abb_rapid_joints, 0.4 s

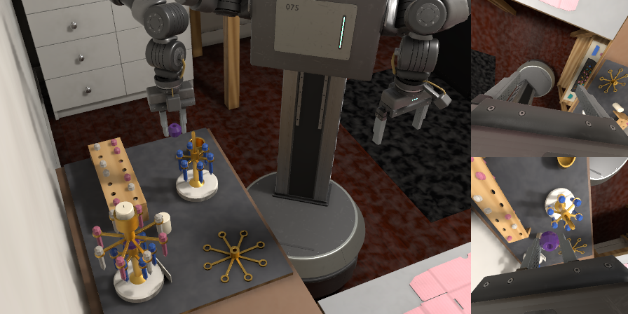R joints 123 46 -117 123 -71 11 134, 469 -296 245, 12 6 -99, -52 86 -1, 35. L joints 140 34 -125 128 -62 29 -139, 419 249 312, 0 0 -100, 67 -74 0, 110. Torso joints 685. Base. Camera 1465 125 1116, -72 -19 -67, -25 97 0
T_ROB_R: MoveAbsJ [122.6,46.2,-116.6,123.5,-70.6,11.5,134.3], vmax, fine, tool0;
T_ROB_R: g_MoveTo 34.6;
T_ROB_L: MoveAbsJ [139.7,33.9,-125.5,127.7,-62.1,29.0,-139.5], vmax, fine, tool0;
T_ROB_L: g_MoveTo 110.0;
Set_torso [684.5];
Set_base [0.0,0.0,0.0];

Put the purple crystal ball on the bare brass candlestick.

T_ROB_R: MoveAbsJ [122.3,43.9,-113.3,130.5,-68.9,12.0,133.9], vmax, fine, tool0;
T_ROB_R: g_MoveTo 28.0;
T_ROB_L: MoveAbsJ [139.7,33.8,-125.4,127.7,-62.0,29.0,-139.4], vmax, fine, tool0;
Set_base [0.3,0.0,0.0];
